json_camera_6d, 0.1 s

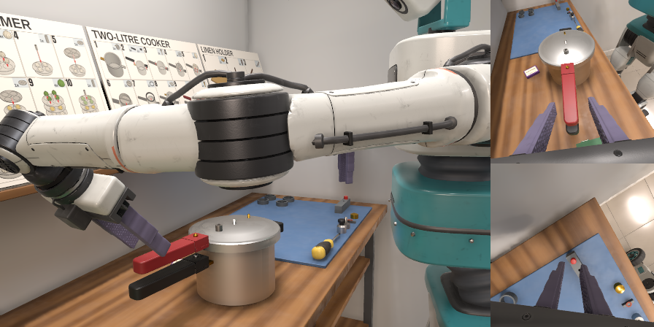R 352 55 1502, 3 99 16, 39 14 -91, 28. L -160 127 691, 42 59 69, 82 7 -57, 60. Base. Camera 412, -3 -99 -16
{"right": {"position": [0.352, 0.055, 1.502], "rotation": [0.921, -0.089, 0.379, 0.388, 0.141, -0.911], "gripper": 0.028}, "left": {"position": [-0.160, 0.127, 0.691], "rotation": [0.386, -0.801, 0.457, 0.821, 0.073, -0.566], "gripper": 0.060}, "base": [0.000, 0.000, 0.000]}

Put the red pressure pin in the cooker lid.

{"right": {"position": [0.352, 0.064, 1.502], "rotation": [0.920, -0.092, 0.380, 0.390, 0.140, -0.910], "gripper": 0.028}, "left": {"position": [-0.160, 0.127, 0.691], "rotation": [0.386, -0.801, 0.457, 0.821, 0.073, -0.566], "gripper": 0.060}, "base": [0.000, 0.000, 0.000]}
